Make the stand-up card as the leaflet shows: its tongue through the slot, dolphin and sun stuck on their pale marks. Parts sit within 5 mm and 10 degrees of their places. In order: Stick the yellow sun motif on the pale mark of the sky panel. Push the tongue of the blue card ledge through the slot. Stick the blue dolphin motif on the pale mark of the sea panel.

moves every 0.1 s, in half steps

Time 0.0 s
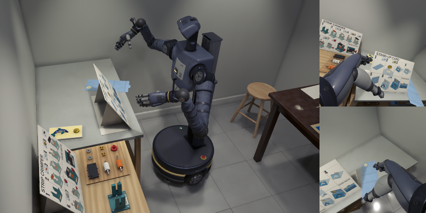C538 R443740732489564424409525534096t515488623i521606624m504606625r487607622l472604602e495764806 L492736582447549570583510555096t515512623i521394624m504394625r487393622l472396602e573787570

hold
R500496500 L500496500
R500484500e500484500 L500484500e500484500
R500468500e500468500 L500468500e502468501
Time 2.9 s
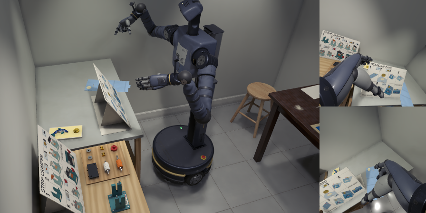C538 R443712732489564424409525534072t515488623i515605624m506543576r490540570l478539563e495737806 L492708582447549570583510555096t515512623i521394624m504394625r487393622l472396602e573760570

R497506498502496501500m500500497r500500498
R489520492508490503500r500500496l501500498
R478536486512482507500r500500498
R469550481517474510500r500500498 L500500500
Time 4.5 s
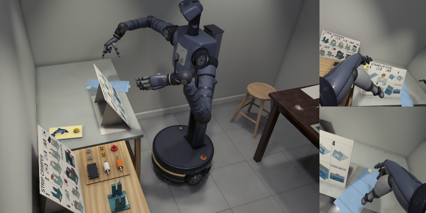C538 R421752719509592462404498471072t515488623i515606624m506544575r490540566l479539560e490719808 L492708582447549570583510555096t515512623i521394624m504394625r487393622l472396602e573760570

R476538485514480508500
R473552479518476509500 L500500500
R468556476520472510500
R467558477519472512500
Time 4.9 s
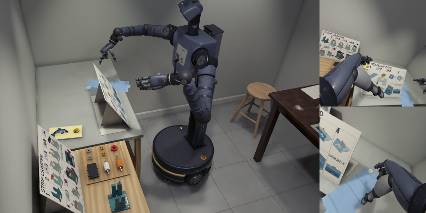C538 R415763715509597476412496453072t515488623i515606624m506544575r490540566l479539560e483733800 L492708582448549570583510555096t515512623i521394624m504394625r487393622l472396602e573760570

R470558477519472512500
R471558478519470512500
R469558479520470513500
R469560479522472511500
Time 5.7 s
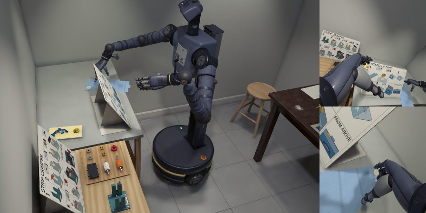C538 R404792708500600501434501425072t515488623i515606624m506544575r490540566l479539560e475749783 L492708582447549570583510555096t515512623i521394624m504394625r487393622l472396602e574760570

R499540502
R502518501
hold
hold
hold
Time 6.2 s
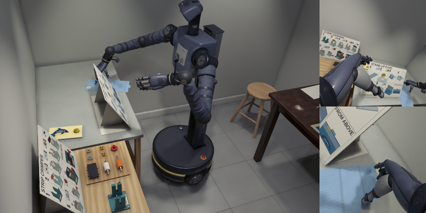C538 R404796708500600501433500425072t515488623i515606624m506544575r490540566l479539560e476751782 L492708582447549570583510555096t515512623i521394624m504394625r487393622l472396602e573760570

R500520500
R500538500
R500544500
R498536499
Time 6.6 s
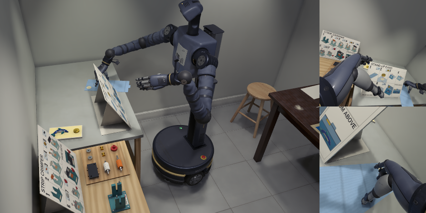C538 R404802708500600500433500425072t515488623i515606624m506544575r490540566l479539560e477753782 L492708582447549570583510555096t515512623i521394624m504394625r487393622l472396602e573760570

R500530500
R502522501502500501500
R500512503502492504500
R502508504505484506500
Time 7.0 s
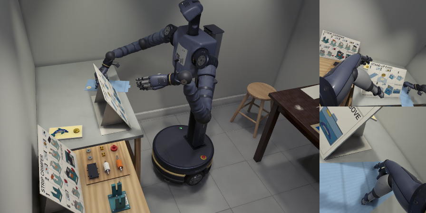C538 R404806708498600501435500424072t516487623i515606624m506544575r490540566l479539560e477754781 L492708582447549570583510555096t515512623i521394624m504394625r487393622l472396602e573760570

R501506508507480508500
R502508511507478508500
R503506510507476508500t498501500
R504506511506476509500t497501500
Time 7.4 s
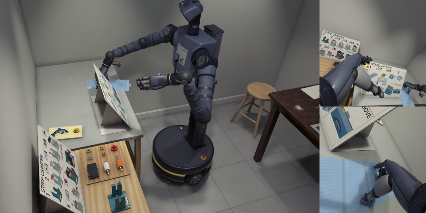C538 R404806709492600505447500415073t517487623i515606623m506544575r490540566l479539560e477753782 L492708582447549570583510555096t515512623i521394624m504394625r487393622l472396602e574760570

R504508511506476509500
R504506511506476509500t496502501
R504506511504474508500i502498501
R506506512503474510500
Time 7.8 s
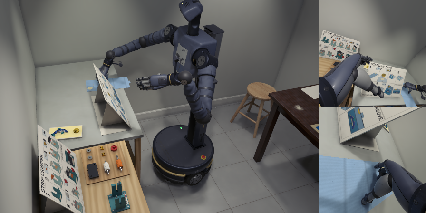C538 R405806711484599507462500407073t515487623i514607623m506544575r490540566l479539560e477751784 L492708582447549570583510555096t515512623i521394624m504394625r487393622l472396602e573760570

R506506515503476510500
R506506515504476508500
R505506516502474507500
R505506516502474507500t500502501i501498501
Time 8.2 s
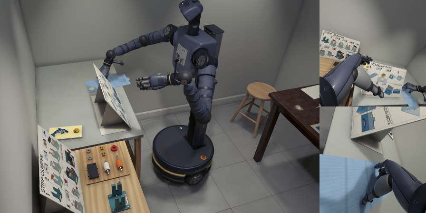C538 R405806714477597505479500402072t513488623i515606623m506544575r490540566l479539560e478750786 L492708582447549570583510555096t515512623i521394624m504394625r487393622l472396602e573760570

R507506518502474507500
R508506516501474508500t501501500
R508508519500474507500i502497501
R508508519501476506500
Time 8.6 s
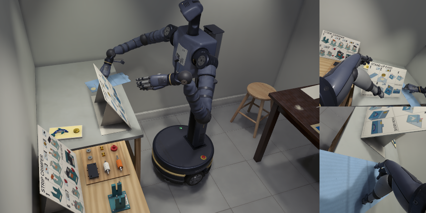C538 R407806717470595501497500400071t514488623i515605624m506544575r490540566l479539560e480749789 L492708582447549570583510555096t515512623i521394624m504394625r487393622l472396602e573760570

R507508518501480506500
R505508514499482504500t501500500
R503508510500488503500
R502508507t502500500i501498501
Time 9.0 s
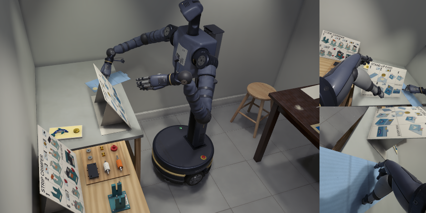C538 R407806719466594497508500400072t514488623i515606623m506544575r490540566l479539560e481748790 L492708582447549570583510555096t515512623i521394624m504394625r487393622l472396602e573760570

hold
R503508502501498498500
hold
Rt503501500
Rt503503500
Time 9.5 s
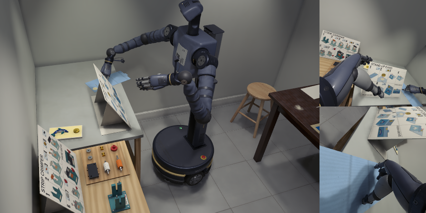C538 R407806719466594497509500400071t514488623i515606624m506544575r490540566l479539560e481748790 L492708582447549570583510555096t515512623i521394624m504394625r487393622l472396602e573760570

Ri502497501
Rt504504501
Rt505504502
R502508501
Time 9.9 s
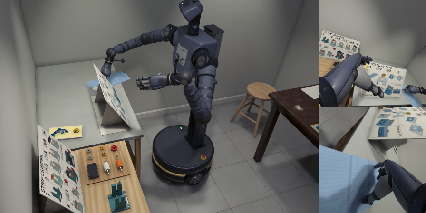C538 R407806719466594497509500400071t514489623i515606623m506544575r490540566l479539560e481748790 L492708582447549570583510555096t515512623i521394624m504394625r487393622l472396602e573760570

Ri502496501
R502508501t505503500i502495501
Ri501494502
Ri501493502
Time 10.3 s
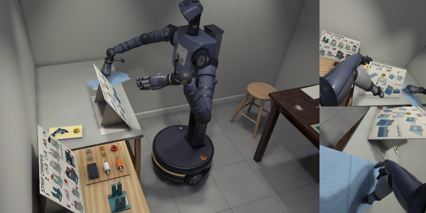C538 R407806719466594497509500400070t515489622i516605623m506544575r490540566l479539560e481748790 L492708582447549570583510555096t515512623i521394624m504394625r487393622l472396602e573760570

Rt504503501i501491503
Rt505503501i501490503
Rt504503501i501489503
Ri501489503
hold
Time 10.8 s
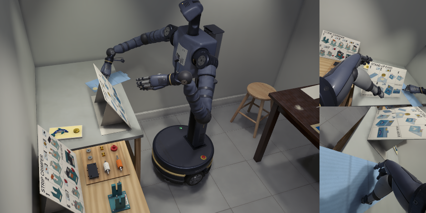C538 R407806719466594497509500400068t516489623i515601625m506544575r490540566l479539560e481748790 L492708582447549570583510555096t515512623i521394624m504394625r487393622l472396602e573760570

Ri502490502
Rt503503501
Rt502503501
hold
hold
Rt501502500
hold
hold
Rt501503501i502492502
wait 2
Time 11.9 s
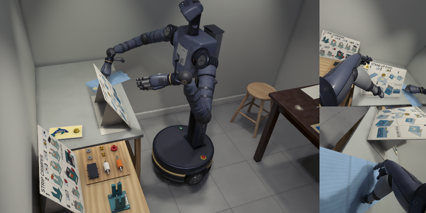C538 R407806719466594496509499400066t516490623i515599625m506544575r490540566l479539560e481748790 L492708582447549570583510555096t515512623i521394624m504394625r487393622l472396602e573760570

R504512505501492498500t500502500
R505512506501484498500
R508512506503482500500
R508512506503482500500t499502500
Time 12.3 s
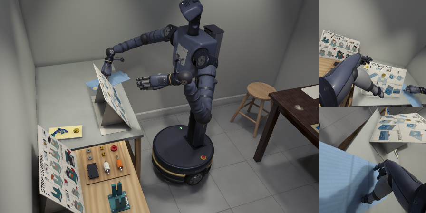C538 R408805719466594493518499402064t517491623i514596626m506544575r490540566l479539560e481748790 L492708582447549570583510555096t515512623i521394624m504394625r487393622l472396602e573760570

R506512505501486498500
R505512504
R505512504502496497500i504496501
Ri504497501
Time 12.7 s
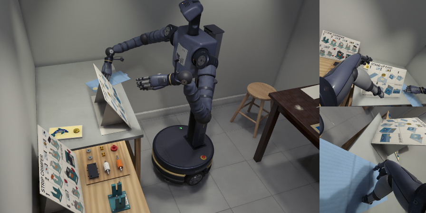C538 R409805720467594492522499403063t516492623i514596626m506544575r490540566l479539560e480748790 L492708582447549570583510555096t515512623i521394624m504394625r487393622l472396602e573760570

hold
hold
R502512501503498500500i504498501
R502498501
R503470502
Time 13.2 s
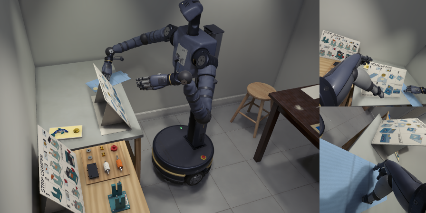C538 R409805720468594492523499403062t516492623i518595627m506544575r490540566l479539560e480748790 L492708582447549570583510555096t515512623i521394624m504394625r487393622l472396602e573760570

R500442500499504502500t500498501i503499500
R501426496492514504500t499497501i498507498
R505432494487522508500t500497500i497511497e516462535
R504444495483526510500t500498499e523458540
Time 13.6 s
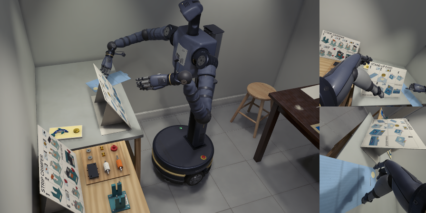C538 R409790719463592490512494401069t516489623i516603625m506544575r490540566l479539560e482741795 L492708582447549570583510555096t515512623i521394624m504394625r487393622l472396602e573760570

R502450494480528510500
R502454491478530509500
R502454491480530510500
R503454492480530510500
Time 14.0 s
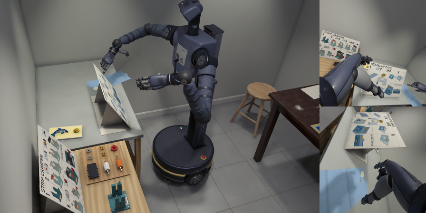C538 R409780717454588486491479403071t515488623i516605624m506544575r490540566l479539560e487733802 L492708582448549570583510555096t515512623i521394624m504394625r487393622l472396602e573760570

R503454492480530510500
R503454490480530510500
R504454488480530510500
R505454486478528509500
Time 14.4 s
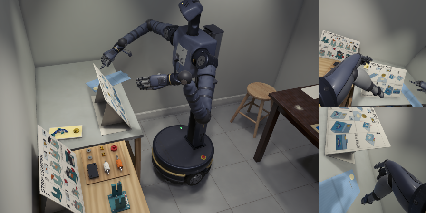C538 R410770715445582484472464411071t515488623i516605624m506544575r490540566l479539560e490726806 L492708582447549570583510555096t515512623i521394624m504394625r487393622l472396602e573760570

R504454488478528509500
R502454491480532510500
R499454494480532510500
R500454493480532510500
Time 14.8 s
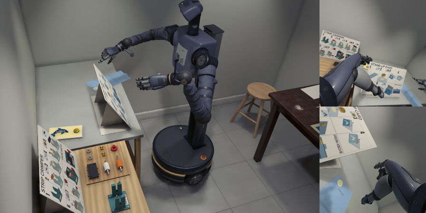C538 R410760713436575485457449426071t515488623i516605624m506544575r490540566l479539560e497744804 L492708582448549570583510555096t515512623i521394624m504394625r487393622l472396602e573760570

R502454491482532511500
R503454490482532511500
R503454490482530511500
R501454488480530510500
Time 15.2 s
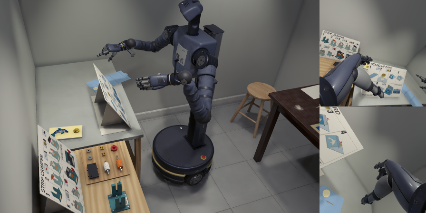C538 R410750711428569490446436445071t515488623i516605624m506544575r490540566l479539560e500764791 L492708582448549570583510555096t515512623i521394624m504394625r487393622l472396602e573760570

R501454488480530510500
R501456488480530510500
R503454490482530511500
R503454490482530511500
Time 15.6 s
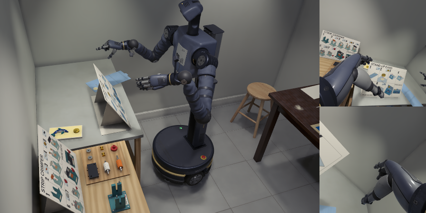C538 R410740709422562497442425468071t515488623i516605624m506544575r490540566l479539560e499777772 L492708582447549570583510555096t515512623i521394624m504394625r487393622l472396602e573760570

R502454487480530510500
R501454488480530510500
R501454488482530511500
R501454488480530510500
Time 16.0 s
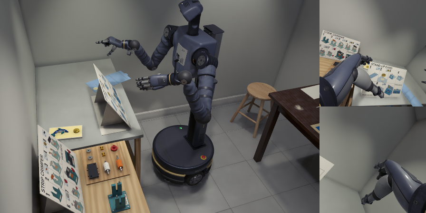C538 R411730707418557506443418493071t515488623i516605624m506544575r490540566l479539560e496783751 L492708582447549570583510555096t515512623i521394624m504394625r487393622l472396602e573760570

R501454488481530508500e476500406
R501454488481530508500e468490420
R501454488482532511500e462480438
R498454489482532511500e455472451
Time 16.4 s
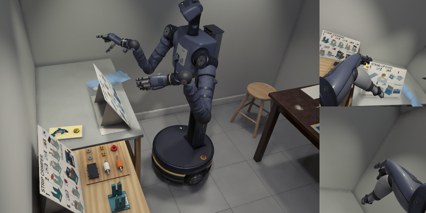C538 R411720705417553516450415518071t515488623i516605624m506544575r490540566l479539560e490782734 L492708582447549570583510555096t515512623i521394624m504394625r487393622l472396602e573760570

R500458490483526510500e456468462
R500468493486520505500e463474472
R501478496492512504500e472480487
R501490498496506502500e482486501
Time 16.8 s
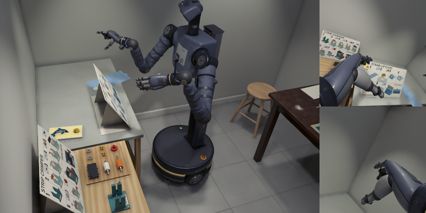C538 R411714704417551522456416531071t515488623i516605624m506544575r490540566l479539560e483776728 L492708582447549570583510555096t515512623i521394624m504394625r487393622l472396602e573760570

R500496500e488492509
hold
hold
hold
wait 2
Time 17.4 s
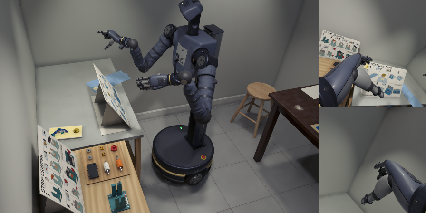C538 R411713704417551523456416531071t515488623i516605624m506544575r490540566l479539560e481775729 L492708582447549570583510555096t515512623i521394624m504394625r487393622l472396602e574760570

hold
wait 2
B500500502
B500500508
B500500518
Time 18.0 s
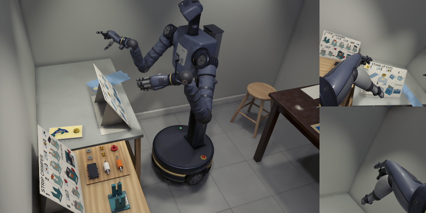C538 R411713702417551521456416531071t515488623i516605624m506544575r490540566l479539560e481775728 L493708581447549569582510557096t515512623i521394624m504394625r487393622l472396602e574760570

B501500529
L502500497 B501500539
R501500496 L502500497 B501500548
B501500557
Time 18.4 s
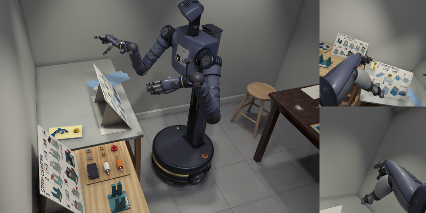C538 R411714681415551511452416525071t515488623i516605624m506544575r490540566l479539560e477775718 L508708572439549562574510566096t515512623i521394624m504394625r487393622l472396602e588760571

B501500564
L503500500 B501500569
B501500574
B501500578
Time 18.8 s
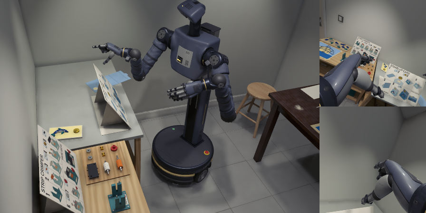C538 R416714648414551493448416515071t515488623i516605624m506544575r490540566l479539560e474775698 L534708561427549548559510580096t515512623i521394624m504394625r487393622l472396602e611760577

R501498498 B501500581
B501500582
B501500582
B501500581
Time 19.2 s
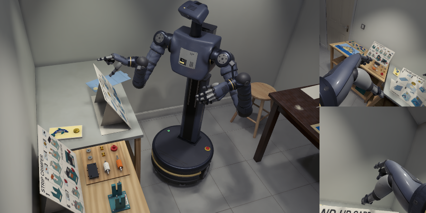C538 R432713612419551473446416502071t515488623i516605624m506544575r490540566l479539560e476775674 L567708556418549529538510592096t515512623i521394624m504394625r487393622l472396602e638760590

B502500578
B502500574
B501500568
R499500502 B501500561
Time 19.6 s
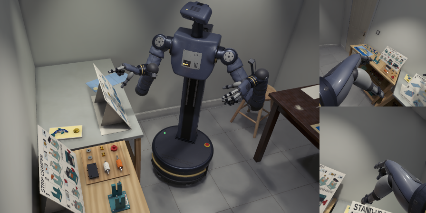C538 R452713584426551456447416490071t515488623i516605624m506544575r490540566l479539560e482775653 L596709558413549511518510598096t515512623i521394624m504394625r487393622l472396602e659760607

B501500554
R498500503 B501500546
B500500536
L497500500 B500500526
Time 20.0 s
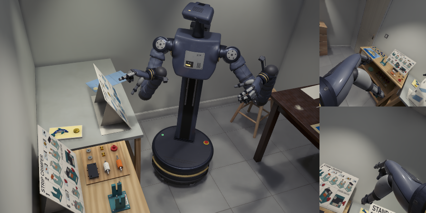C538 R467713570432551447449416484071t515488623i516605624m506544575r490540566l479539560e488775641 L613709562413549500505510599096t515512623i521394624m504394625r487393622l472396602e670760620

R496500502 B500500516
L496498499 B501500507
R496502502 B507500505
B517500511
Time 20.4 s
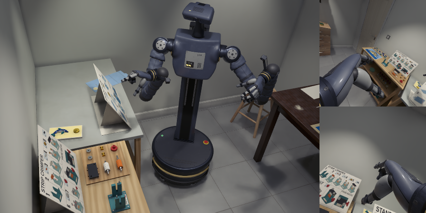C538 R469713566434551445449416483071t515488623i516605624m506544575r490540566l479539560e489775638 L615708562413549497502510599096t515512623i521394624m504394625r487393622l472396602e672760622

B529501520
R503504490 B540501528
L503504492 B549502533
B557502538
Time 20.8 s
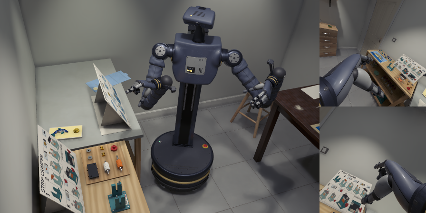C538 R479713539439551440451416478071t515488623i516605624m506544575r490540566l479539560e492775617 L624708548413549489493510599096t515512623i521394624m504394625r487393622l472396602e675760614

B562502543
L501502498 B566503545
R502500497 B568503548
B567503546
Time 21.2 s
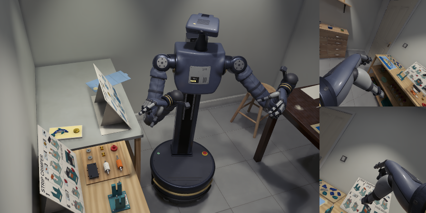C538 R497713500448551432454416472071t515488623i516605624m506544575r490540566l479539560e500775579 L640708529416549478480510598096t515512623i521394624m504394625r487393622l472396602e681760602

B564503544
B560502541
B553502535
B544502530
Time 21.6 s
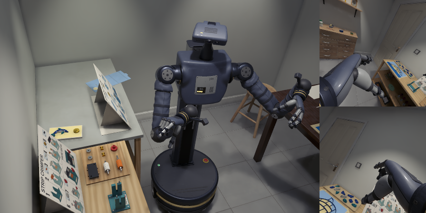C538 R518714468456552426458416466071t515488623i516605624m506544575r490540566l479539560e511775546 L657709514419549468469510595096t515512623i521394624m504394625r487393622l472396602e689760591

B534501524
R497496508 B523501514
L495496506 B511501507
hold
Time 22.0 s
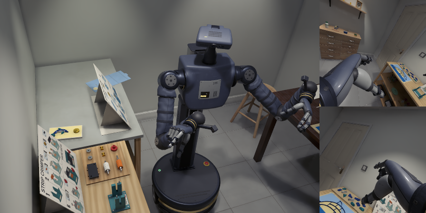C538 R525714458459551425459416465071t515488623i516605624m506544575r490540566l479539560e517775533 L662709509420549465465510593096t515512623i521394624m504394625r487393622l472396602e692760586

hold
hold
hold
hold
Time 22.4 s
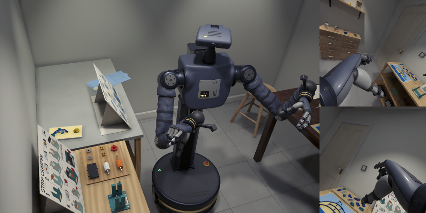C538 R525713459459551425459416465071t515488623i516605624m506544575r490540566l479539560e517775533 L662708510420549465465510593096t515512623i521394624m504394625r487393622l472396602e692760586

hold
hold
hold
hold
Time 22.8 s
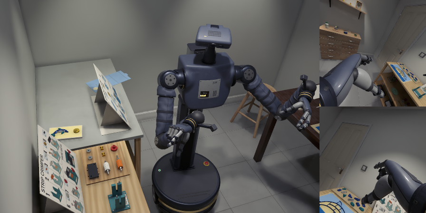C538 R525713459459551425459416465071t515488623i516605624m506544575r490540566l479539560e517775533 L662708510420549465465510593096t515512623i521394624m504394625r487393622l472396602e692760586

hold
B500500500
hold
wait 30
R476508515499508494500t499512502i499490502e480500503 L495506494496496495500
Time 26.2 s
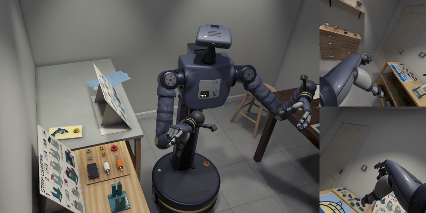C538 R525713459459551425459416465071t515488623i516605624m506544575r490540566l479539560e517775533 L662708510420549465465510593096t515512623i521394624m504394625r487393622l472396602e692760586

R450516530498518489500t500517500i499483498e474506511 L492514487496492489500
R427524540499526484500t500517495e480514523 L489518484494490488500
R417528547500530480500t500513489i500489489e485518526 L488516483492490487500
R411530551500532480500t501511484i501489484 L490516483491490486500
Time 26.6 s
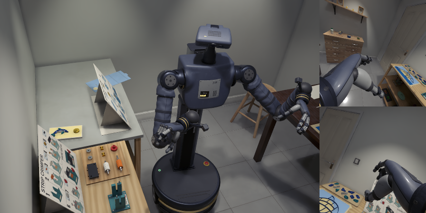C538 R511718467453556432445421473041t515508618i515586620m506544575r490540566l479539560e512777537 L661712506427554458460517590096t515512623i521394624m504394625r487393622l472396602e691762587

R411530551500532480500t500505491 L490518483494490485500
R413530549500532480500t500505493 L490518483494490485500
R411530551500532480500t500503499i500500501l500500499e501516526 L488518483492490487500
R410530550499532482500t500508497i500495499m500500497r500501498l500500498 L488518483492490487500
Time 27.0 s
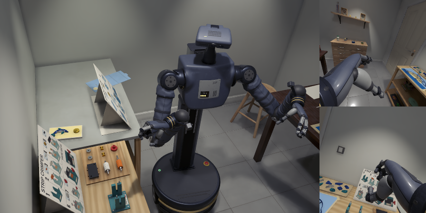C538 R492725477447563443429430488029t516516607i516577608m506544575r490540566l479539560e510781543 L659716502436559450456526586096t515512623i521394624m504394625r487393622l472396602e689764588

R410530550499534482500t500501500i500498499m500500499r500500499l500500499 L490518483492490487500
R410530550500534480500t500505499i501495498m500500498r500500498l500500499 L490518483492490487500
R410530550500532480500t500497500i500503500m500500502r500500501l500500501 L489518484492490487500
R410530550500532480500e498504509 L488518483492490487500
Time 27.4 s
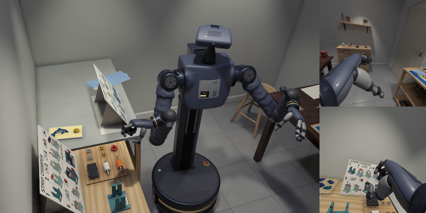C538 R472732488445571455419441506023t516520607i517574607m506544573r490540565l478539558e509783547 L657720498446562442453535581096t515512623i521394624m504394625r487393622l472396602e687766588

R410528550500532480500e503502502 L488516483492490487500
R413530549500532480500e507498498 L490518483492490487500
R411530548499532482500e498496493 L490518483492490487500
R410530550499532482500e482492491 L490518483494490485500
